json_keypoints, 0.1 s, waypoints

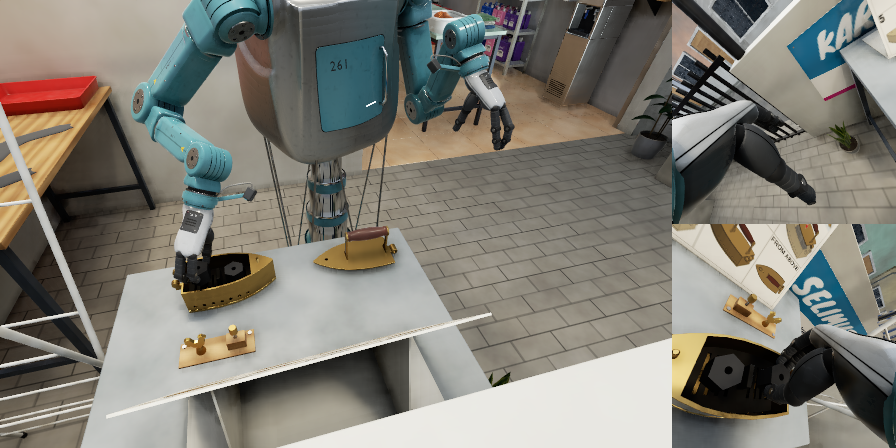R 213 -479 80, -13 -12 -99, 66 -75 0, 33, tips 17 20 125, 21 69 125, 4 68 126. L 368 180 241, 0 0 -100, -100 0 0, 96, tips 15 12 123, 21 -106 124, 4 -106 125. Base. Camera 780 -547 618, -61 46 -65, 60 80 -1
{"right": {"points": [228.1, -465.0, 198.1, 195.3, -458.7, 79.8, 230.4, -499.1, 80.0], "thumb": [16.5, 19.7, 124.5], "index": [21.2, 68.5, 125.3], "middle": [4.1, 67.8, 125.8]}, "left": {"points": [368.4, 179.7, 360.8, 310.4, 179.7, 240.8, 426.4, 179.7, 240.8], "thumb": [15.1, 12.0, 123.1], "index": [21.2, -105.7, 124.2], "middle": [4.1, -106.2, 125.3]}, "base": [0.0, 0.0, 0.000]}

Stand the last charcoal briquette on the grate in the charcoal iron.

{"right": {"points": [227.2, -465.1, 179.9, 199.5, -464.5, 61.5, 224.8, -493.6, 61.7], "thumb": [17.3, 31.8, 122.5], "index": [21.0, 62.5, 123.8], "middle": [4.3, 63.1, 123.7]}, "left": {"points": [368.3, 179.7, 360.9, 310.3, 179.7, 240.9, 426.3, 179.7, 240.8]}, "base": [0.0, -0.2, 0.000]}
